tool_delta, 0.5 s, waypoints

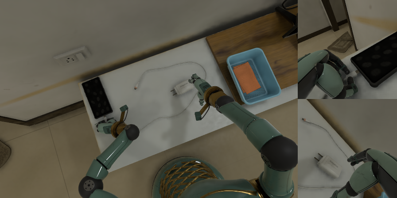R 174 819 210, 0 100 0, -36 0 93, 81, tips 13 -10 103, 18 89 104, 3 90 105. L -189 918 110, -15 89 44, 95 1 31, 3, tips 15 -27 90, 15 -47 91, 6 -38 54. Camera 917, -1 98 22, 100 1 0

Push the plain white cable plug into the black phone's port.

R500500500500500500500 L503500502500500500497t500497499i501503498m500501501
